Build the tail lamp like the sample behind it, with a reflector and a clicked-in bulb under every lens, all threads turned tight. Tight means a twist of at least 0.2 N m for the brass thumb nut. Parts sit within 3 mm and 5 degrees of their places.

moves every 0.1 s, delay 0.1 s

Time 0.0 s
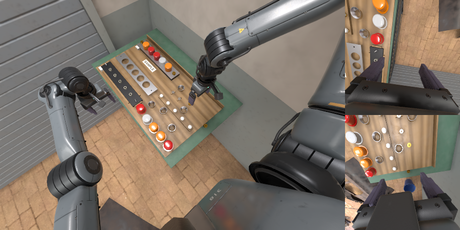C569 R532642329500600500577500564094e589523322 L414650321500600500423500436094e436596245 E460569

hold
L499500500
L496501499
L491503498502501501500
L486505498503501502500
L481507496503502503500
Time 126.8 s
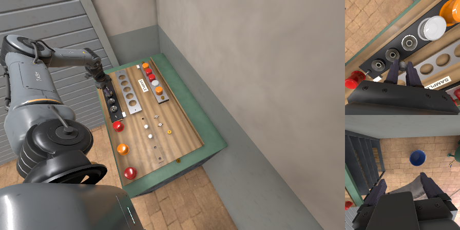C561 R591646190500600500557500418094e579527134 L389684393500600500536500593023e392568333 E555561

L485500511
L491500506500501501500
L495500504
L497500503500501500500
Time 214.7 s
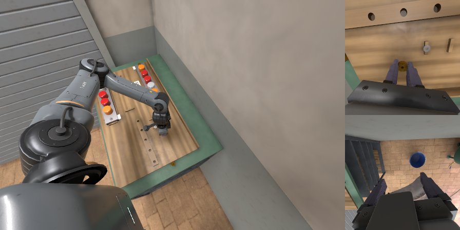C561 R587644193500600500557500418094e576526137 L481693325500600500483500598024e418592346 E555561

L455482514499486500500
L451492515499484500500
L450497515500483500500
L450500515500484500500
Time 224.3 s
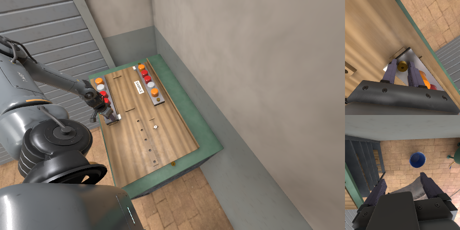C561 R587644193500600500557500418094e576526137 L392697350500600500405500531032e378557326 E555561

L500500500500447500500
L500500500500450500500
L500500500500469500500
L500500500500490500500
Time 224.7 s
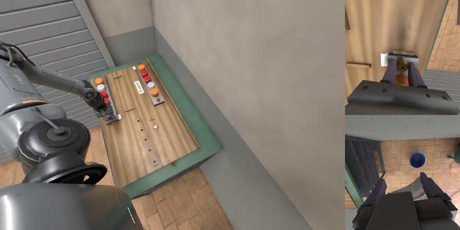C561 R587645193500600500557500418094e576526137 L392697351500600500410500457032e375559323 E555561

hold
L500500500500500500486
hold
hold
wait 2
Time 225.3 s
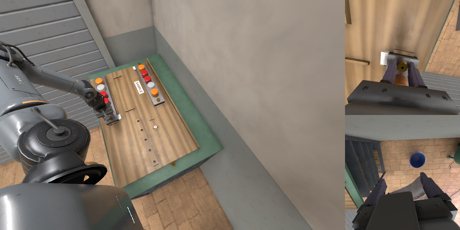C561 R587645193500600500557500418094e576526137 L392697350500600500411500454032e375559323 E555561

hold
hold
L500500500500500500493
L500500500500500500504
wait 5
L500500500500523500500
L500500500500546500500
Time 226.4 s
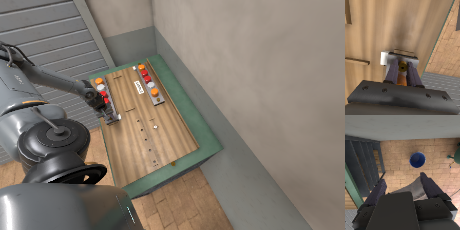C561 R587645193500600500557500418094e576526137 L392697350500600500411500454025e375559323 E555561

L500500500500553500500
L501500500500554500500
L500500500500554500500e502500502
L500500500500554500500
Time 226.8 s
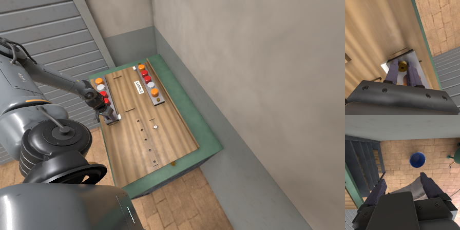C561 R587645193500600500557500418094e576526137 L392697350500600500404500528025e378558326 E555561

L500500500500554500500
L500500500500553500500
L500500500500554500500
L500500500500554500500
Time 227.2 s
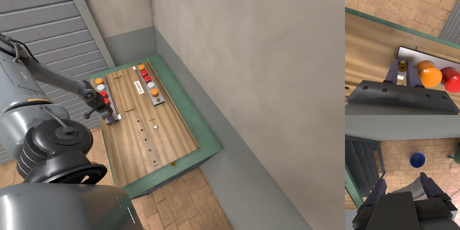C561 R587645193500600500557500418094e576526137 L392698350500600500456500590025e379557327 E555561

L500500500500554500500
L500500500500554500500
L500500500500554500500
L500500500500553500500e501501501
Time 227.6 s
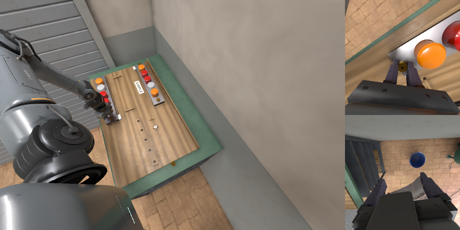C561 R587645193500600500557500418094e576526137 L392698350500600500537500593025e382556329 E555561

L500500500500553500500
L500500500500554500500
L500500500500554500500
L500500500500554500500
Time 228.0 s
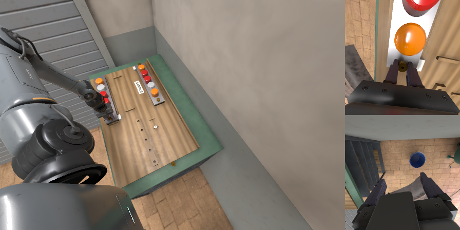C561 R587645193500600500557500418094e576526137 L392698350500600500593500536025e383556330 E555561

L500500500500554500500
L500500500500554500500
L500500500500554500500
L500500500500554500500
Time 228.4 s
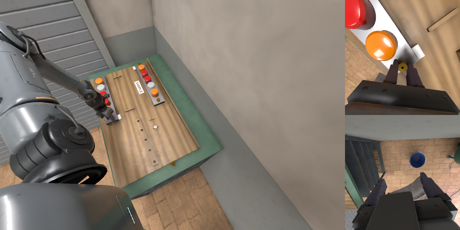C561 R587645193500600500557500418094e576526137 L392698350500600500590500456025e385555331 E555561

L500500500500553500500
L500500500500553500500e502499501
L500500500500554500500
L500500500500554500500
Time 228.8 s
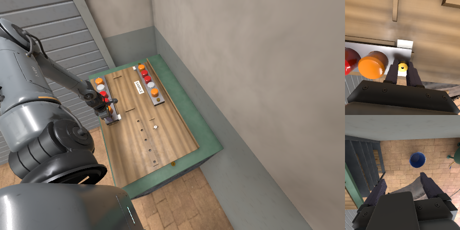C561 R587645193500600500557500418094e576526137 L392698350500600500529500404025e387554333 E555561

L500500500500554500500
L501500500500550500510
L501500500500531500508
hold
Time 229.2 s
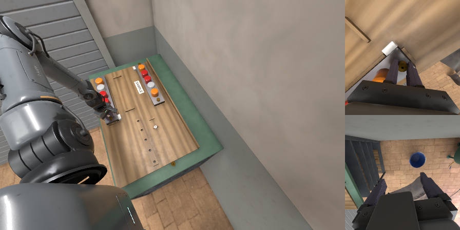C561 R587644193500600500557500418094e576526137 L392697350500600500450500413025e388554334 E555561

hold
hold
L499500500500500500500
hold
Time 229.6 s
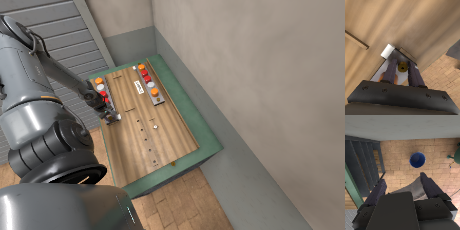C561 R587644193500600500557500418094e576526137 L393697350500600500443500418033e389554334 E555561

hold
hold
L500500500500477500500
L500500500500454500500e494501496
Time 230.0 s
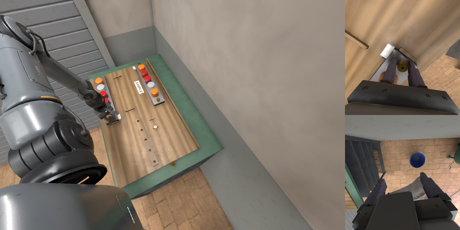C561 R587644193500600500557500418094e576526137 L392697350500600500447500415033e389554334 E555561

L500500500500447500500
L500500500500447500500
L500500500500446500500
L500500500500446500500
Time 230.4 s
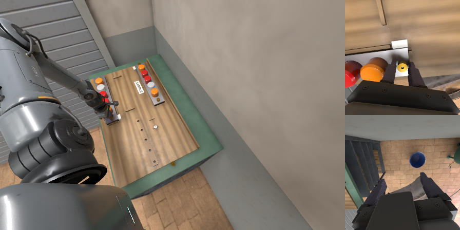C561 R587645193500600500557500418094e576526137 L392698350500600500525500403033e387554333 E555561

L500500500500446500500
L500500500500446500500
L500500500500447500500e495500496
L500500500500447500500
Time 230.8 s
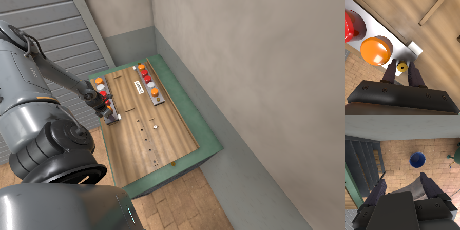C561 R587645193500600500557500418094e576526137 L392698350500600500588500453033e385555332 E555561

L500500500500446500500
L500500500500446500500
L500500500500446500500
L500500500500446500500e494501495
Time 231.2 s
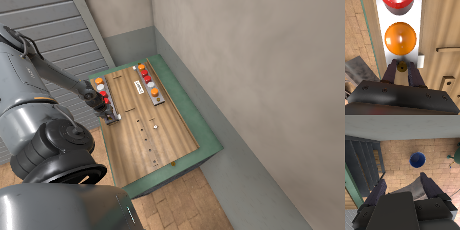C561 R587644193500600500557500418094e576526137 L392697350500600500594500533033e384555330 E555561

L500500500500446500500
L500500500500446500500
L500500500499447500500
L501500500500447500500
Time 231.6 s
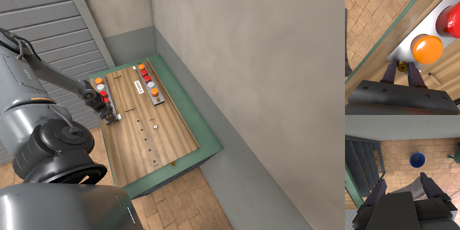C561 R587644193500600500557500418094e576526137 L392697350500600500539500592033e382555329 E555561

L500500500500446500500
L500500500500446500500e494502495
L500500500500446500500
L500500500500446500500
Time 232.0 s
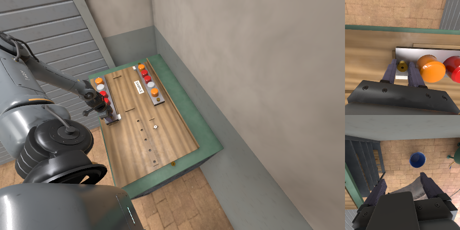C561 R587644193500600500557500418094e576526137 L392697351500600501459500591033e380556327 E555561

L499500500500446500500
L500500500500447500500
L500500500500447500500e494504495
L500500500500446500500
